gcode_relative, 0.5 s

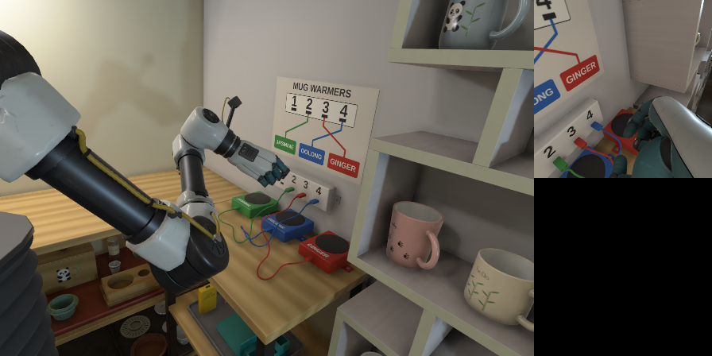R 415 -561 204, 52 -46 -72, -63 -77 4, 13, tips 17 28 106, 17 67 107, 6 44 74, -10 40 66, -22 39 59. Base. Camera -314 -447 472, 93 -12 -35, -10 -99 8

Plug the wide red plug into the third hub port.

G91 G1 X-16.8 Y26.5 Z17.4 A-3.1 B-2.0 C5.4 S12.7
